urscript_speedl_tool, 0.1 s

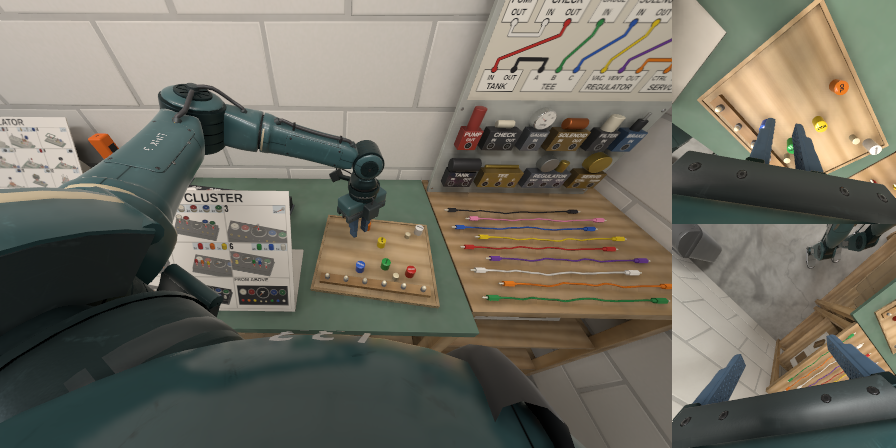R 553 129 -81, 0 100 0, -86 0 52, 110. L 61 460 408, 0 100 -1, 83 0 55, 25. Base. Head 31 47. Camera 574, 0 73 68, 100 0 0

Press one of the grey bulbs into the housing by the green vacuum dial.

speedl(in_tool([0.000, 0.000, 0.000, 0.00, 0.00, 0.00]), a=5) # right
rq_move(0) # right
speedl(in_tool([-0.215, 0.113, 0.019, 0.02, 0.01, 0.92]), a=5) # left
rq_move(198) # left
set_base([0.000, 0.000, 0.00])
set_head([0.00, 0.00])
